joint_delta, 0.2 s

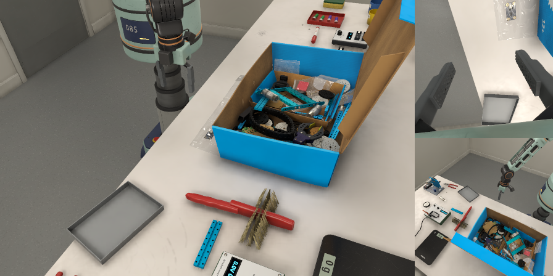R joints -38 47 0 99 0 34 38, 475 351 191, 0 0 -100, 0 100 0, 80. Torso joints 249. Camera 1217 836 760, -66 -36 -66, -43 90 -6

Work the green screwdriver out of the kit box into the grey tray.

R500500500499500501500460
